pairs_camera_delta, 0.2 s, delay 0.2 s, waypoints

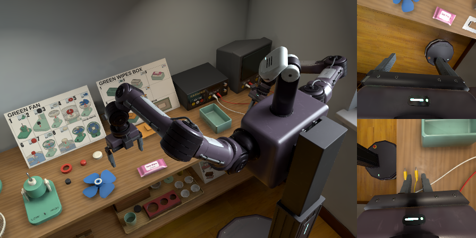R 399 -36 1772, -37 85 38, -56 -53 64, 26. L -192 136 1205, 6 74 67, 78 -45 43, 110. Base. Camera 1254, -5 -74 -67

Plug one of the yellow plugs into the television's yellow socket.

R: position x=-2 y=+10 z=+6 rotation rx=+0.1 ry=+0.2 rz=+0.0 | L: position x=+0 y=+0 z=+0 rotation rx=+0.1 ry=+0.0 rz=+0.0 | base forward=+1 left=+0 turn_left=+0.0
